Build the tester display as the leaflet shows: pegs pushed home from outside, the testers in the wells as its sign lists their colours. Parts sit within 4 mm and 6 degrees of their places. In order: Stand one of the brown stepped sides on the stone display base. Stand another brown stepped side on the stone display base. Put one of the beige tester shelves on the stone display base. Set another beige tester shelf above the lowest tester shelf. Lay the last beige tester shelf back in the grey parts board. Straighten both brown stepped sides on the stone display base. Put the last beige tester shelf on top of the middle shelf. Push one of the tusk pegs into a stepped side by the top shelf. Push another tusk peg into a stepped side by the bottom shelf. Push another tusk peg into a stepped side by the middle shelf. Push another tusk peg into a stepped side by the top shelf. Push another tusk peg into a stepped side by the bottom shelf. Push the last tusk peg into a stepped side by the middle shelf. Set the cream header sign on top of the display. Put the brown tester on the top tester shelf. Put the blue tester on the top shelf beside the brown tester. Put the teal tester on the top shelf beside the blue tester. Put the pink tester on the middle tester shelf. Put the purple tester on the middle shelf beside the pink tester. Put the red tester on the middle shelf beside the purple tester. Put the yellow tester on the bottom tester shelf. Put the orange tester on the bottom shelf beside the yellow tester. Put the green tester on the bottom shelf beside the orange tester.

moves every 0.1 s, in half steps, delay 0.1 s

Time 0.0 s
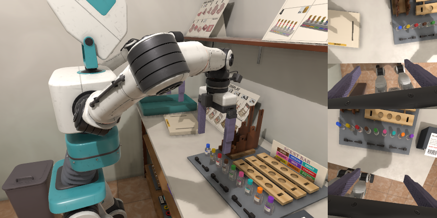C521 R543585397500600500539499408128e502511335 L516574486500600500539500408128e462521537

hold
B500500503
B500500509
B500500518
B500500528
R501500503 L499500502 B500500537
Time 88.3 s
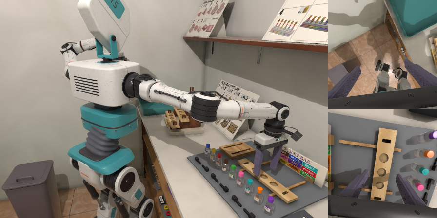C521 R606635423499600500408499461080e536555401 L421574592500600500600500493128e349528590

R501520503499500497488
R503538504
R501544503
R502540501
R500526500
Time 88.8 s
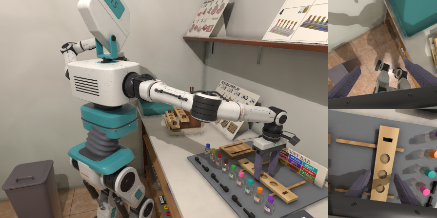C521 R607641423501600500408500461068e537555402 L421574592500600500600500493128e349528590

R500510500
hold
hold
R500500500500500500460
R500500500500500500460
R500500500500500500460
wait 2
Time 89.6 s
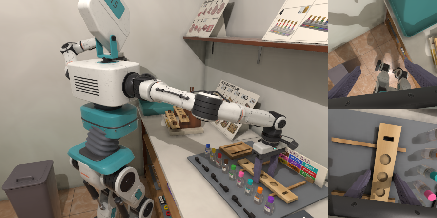C521 R607645423501600500408501461068e538555403 L421574592500600500600500493128e349528590

R500500500500500500460
R500496500500500500490
R500482500500500500490
R497462501500500500490
R486444513500502500500e484504484
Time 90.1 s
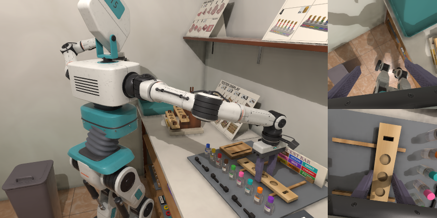C521 R607645423501600500408500461052e537555402 L421574592500600500600500493128e349528590

R473432529
R454438550500502500500
R437454566501504503500
R430460574501504503500e481500485
R432462575501504503500e489504492
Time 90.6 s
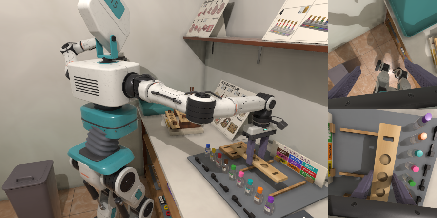C521 R597628434501600500407501463052e531555397 L421574592500600500600500493128e349528590

R431462576501504503500e494504494
R429462575501504503500e502500501
R428462577501504503500e507500504
R430460578501504503500e517500511
R429460575501504503500e525500521
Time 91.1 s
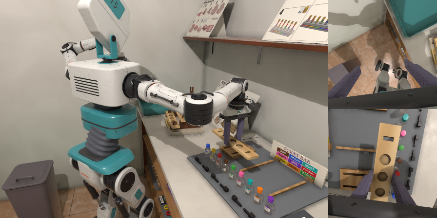C521 R578618454501600499406501467052e530555396 L421574592500600500600500493128e349528590

R428462577501504503500e531502526
R430462578502504501500
R432460579502504501500
R434460580501504503500
R441460584501504503500
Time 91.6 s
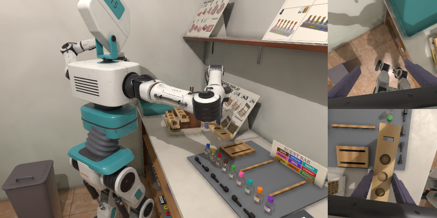C521 R559607475502600499404502471052e539555404 L421574592500600500600500493128e349528590

R451458590501504503500
R461456593501504503500
R471456596501504503500
R479458598502504501500
R485458599503504499500e530470608
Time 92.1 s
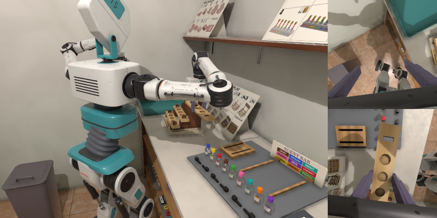C521 R547595499500600499403500475052e555550429 L421574592500600500600500493128e349528590

R489456599500504500500
R491456600500504500500
R491458600503504499500e500454596
R491458600503504499500e488436585
R491456600503504499500e477430583
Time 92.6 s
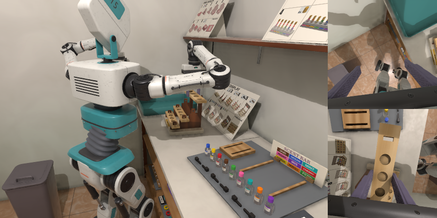C521 R543583526500600499402500479052e560541458 L421574592500600500600500493128e349528590

R493458601503504499500e471440587
R493460601503504499500e464444583
R493474601501504498500e459460587
R494496599503504499500e462484586
R496542578503504499500
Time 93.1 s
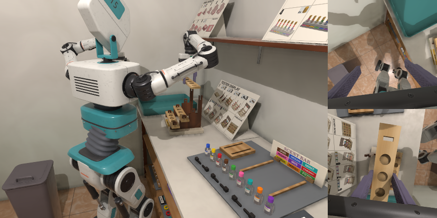C521 R541572554500600499401500484052e551525483 L421574592500600500600500493128e349528590

R499582547
R502604522
R503608506
R506602501
R511592501
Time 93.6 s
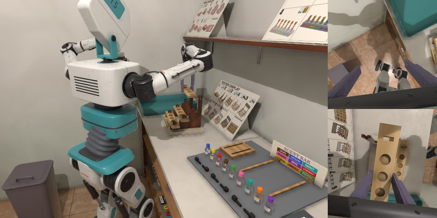C521 R540590566500600499401500485052e550534493 L421574592500600500600500493128e349528590

R516566500
R518540501
R511518501 L498500499
hold
hold
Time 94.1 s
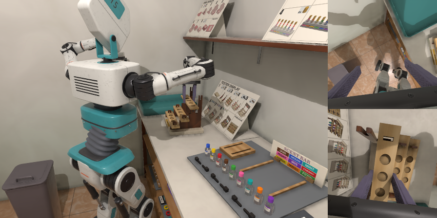C521 R544609567500600500401500485052e552541492 L421574592500600500600500493128e349528590

hold
hold
R504500502
R505504503
R504508502
R502510501
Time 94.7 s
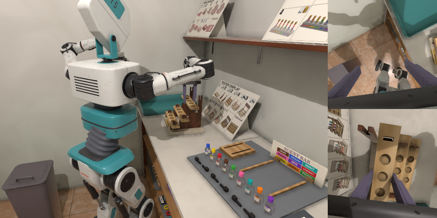C521 R544610567500600500401500485052e552541492 L421574592500600500600500493128e349528590

R500512500
R500512500
R502510501
R500510500
R500510500
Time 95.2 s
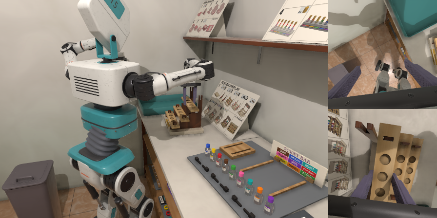C521 R545613567500600500401500485052e552543493 L421574592500600500600500493128e349528590

R500510500
R500510500
R500512500
R500510500
R500510500
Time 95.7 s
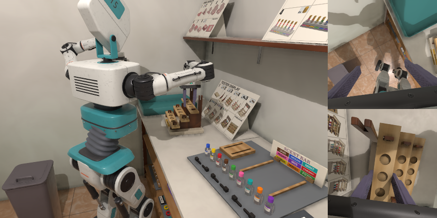C521 R545616567500600500401500485052e552544493 L421574592500600500600500493128e349528590

R500510500
R500510500
R500510500
R500512500
R500512500
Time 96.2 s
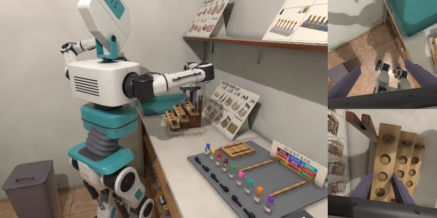C521 R545619567500600500401500485052e552546493 L421574592500600500600500493128e349528590

R500516500
R502500501500500500500
R500500500
hold
hold
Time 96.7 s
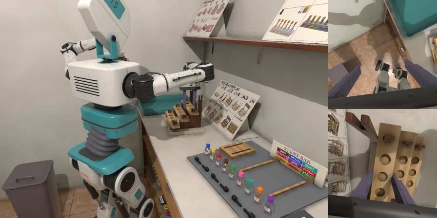C521 R545619567501600500401501485052e552546493 L421574592500600500600500493128e349528590

hold
hold
R500502500499500502520
hold
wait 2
R500496500
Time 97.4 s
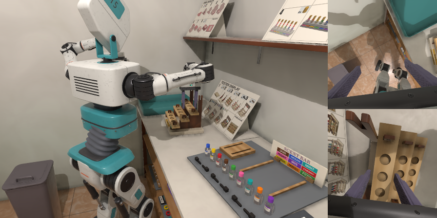C521 R545619567500600500401500485072e552546493 L421574591500600500600500493128e349528590

R500480500
R498460499
R485446490501498498500
R467444477503498499500
R444458460502496501500
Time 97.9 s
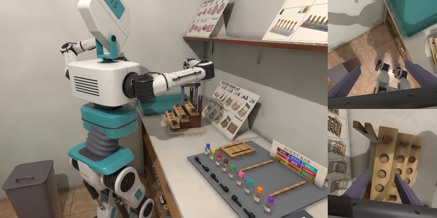C521 R544613567500600500401500485072e552542492 L421574592500600500600500493128e349528590

R426476448504494502500
R420488438504494502500
R425494429504494502468
R441500420505494503500e516496441
R462512411505494503500e518502425
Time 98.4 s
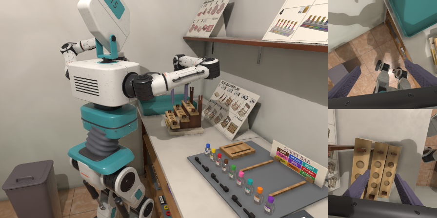C521 R526605554500600504402501481072e556539481 L421574592500600500600500493128e349528590

R486524404503494504500
R509530405503494504500
R522536405504494502500
R528538406504494502500
R528538406504494502500
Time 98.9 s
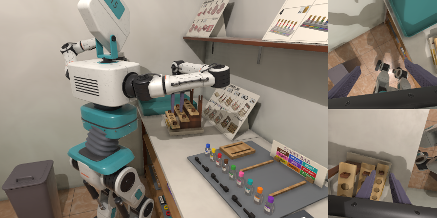C521 R521610529498600509403501475040e560544454 L421574592500600500600500493128e349528590

R529536409504494502500
R529536409502494501500
R529536409502494501500
R529538409502494501500
R530536407504496502500
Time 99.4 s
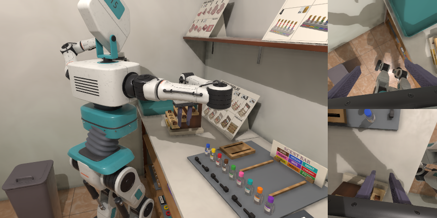C521 R530621501496599514405501469040e550554419 L421574592500600500600500493128e349528590

R530536407504496502500e400526395
R529536409502494501500e400522411
R529536409502494501500
R529536409502494501500
R523530424502494501500
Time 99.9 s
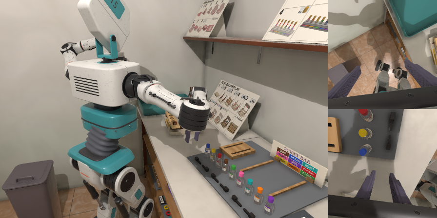C521 R538631476493598518407500464040e524559392 L421574591500600500600500493128e349528590

R518522442502496501500
R511512467
hold
hold
hold
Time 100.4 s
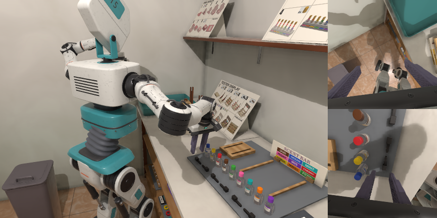C521 R542636463492598519408500461040e511558386 L421574591500600500600500493128e349528590

R496518498500502500488e497510501
R493536496501504498500
R494544499
R497540501500502500500
R500526500
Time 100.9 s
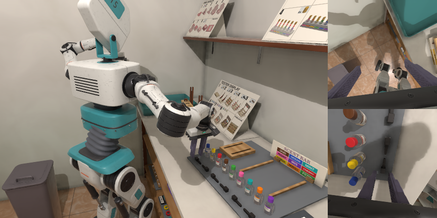C521 R541641462493598519407501463034e511559386 L421574591500600500600500493128e349528590

R501510498
hold
R500500500
R500500500500500500472
hold
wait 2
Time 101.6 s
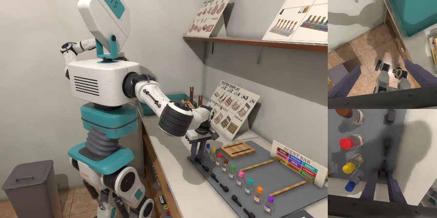C521 R541646462493598519407500463028e512559386 L421574591500600500600500493128e349528590

hold
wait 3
R499498502
R499482502
R499466511
R492456544500502500500e529508514
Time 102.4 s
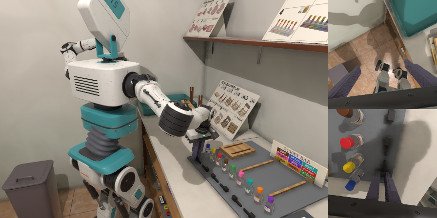C521 R541644463493598519407501463013e512559386 L421574591500600500600500493128e349528590

R484454580500504500500e565512531
R483454598500504500500
R481456601500504500500
R479456600502504501500
R479456600502504501500
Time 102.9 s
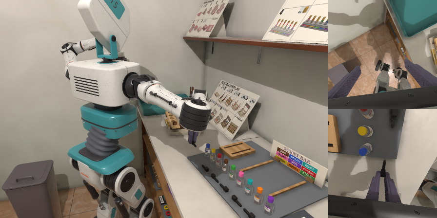C521 R538632483494598519406501466013e530559396 L421574592500600500600500493128e349528590

R480456599502504501500
R481456601502506501500
R481456601502506501500
R482456600502504501500e551460612
R484456601502504501500e539458612
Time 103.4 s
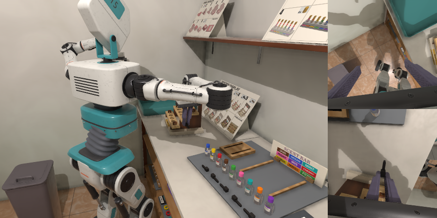C521 R532620510494598519404500471013e553552425 L421574591500600500600500493128e349528590

R488456601502504501500
R493458601502504501500
R499456602503504499500
R504456602501504498500
R508458602501504498500e491466591
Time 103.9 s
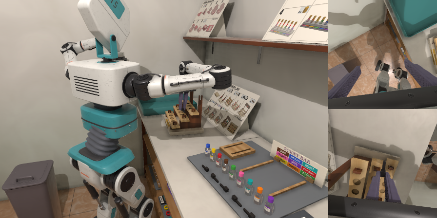C521 R530609535495598519403500474013e560542455 L421574592500600500600500493128e349528590

R513460602503504499500
R515458602503506499500
R515460602
R515460602503504499500
R515460602503506499500
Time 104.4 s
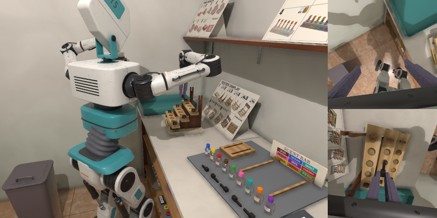C521 R532597564496598520402500479013e555535481 L421574591500600500600500493128e349528590

R517460603501506498500
R516460600501504498500
R515464597501504498500
R514482583
R514504567504504497500
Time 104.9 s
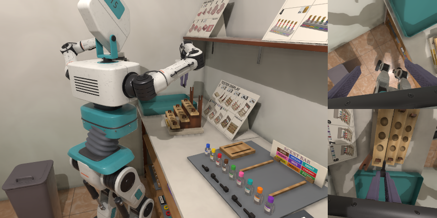C521 R536585594496598519401499483013e539532507 L421574592500600500600500493128e349528590

R513514560
R510540544
R506580526
R507602508501502498500
R507602495
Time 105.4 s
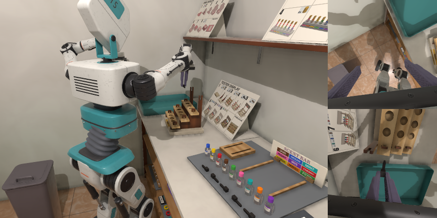C521 R538594608497598520401500485013e526539521 L421574592500600500600500493128e349528590

R504580489500500500500
R500552487
R501526489
hold
hold
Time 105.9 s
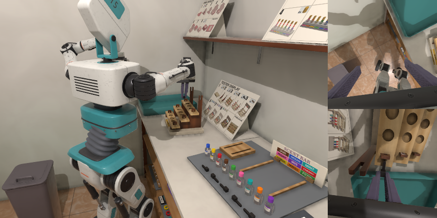C521 R539613606497598520401500485013e533547517 L421574592500600500600500493128e349528590

R500500500
R501504498
R500508496
R501508494
R502506492
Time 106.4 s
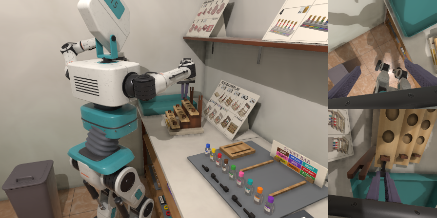C521 R539614605497598520401500485013e534547517 L421574592500600500600500493128e349528590

R503504490
R504506489
R504506489
R504506489
R503506486
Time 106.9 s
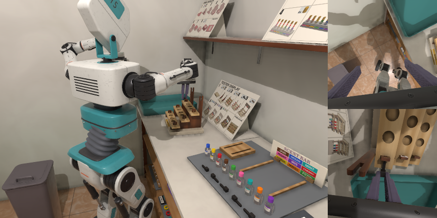C521 R539614603497598521401500485013e536547514 L421574591500600500600500493128e349528590

R503506486
R503506486
R503506486
R503506486
R502506488
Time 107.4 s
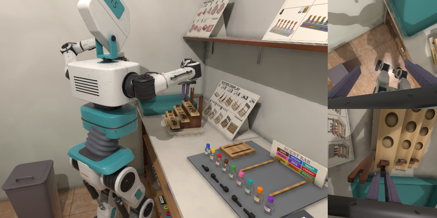C521 R540614600497598521401500485013e540546511 L421574591500600500600500493128e349528590

R502506488e507494490
R503506486
R503506486
R503506486
R501506489
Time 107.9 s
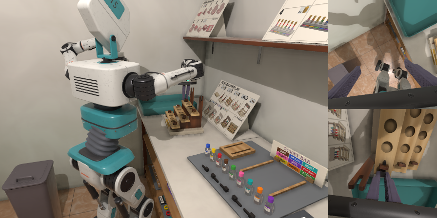C521 R540614597497598521401500485013e542545508 L421574591500600500600500493128e349528590

R501506498
R499506506
R499506511
hold
hold
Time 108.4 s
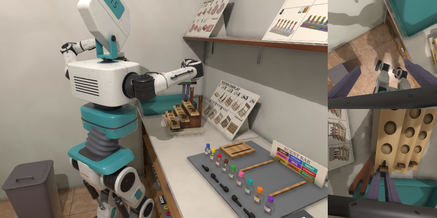C521 R540614597497598521401500485013e542545508 L421574591500600500600500493128e349528590

hold
R501504498
R501504494
R501504489
R502504488
R502504492
